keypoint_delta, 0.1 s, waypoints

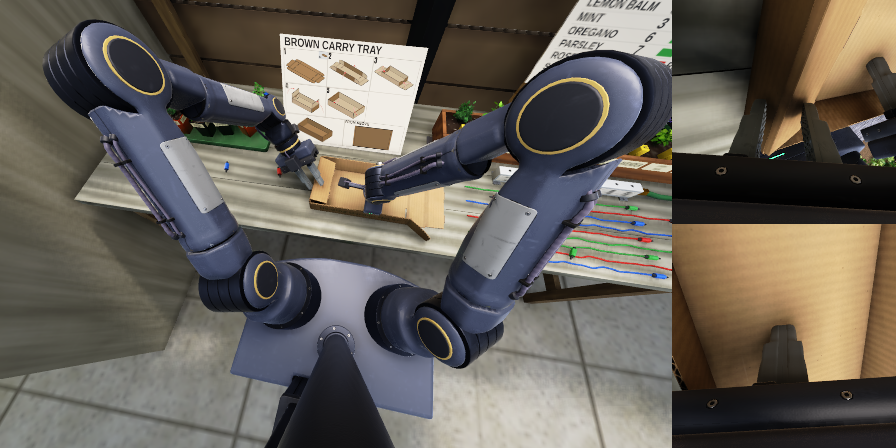R 115 627 354, 7 93 36, 17 -37 91, 0. L -65 582 384, 47 80 -38, 87 -50 2, 30. Base. Camera 642, 0 92 39, 100 0 0

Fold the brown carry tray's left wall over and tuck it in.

R500513502497501497497502497 L540504509433533478431504485 B500500500
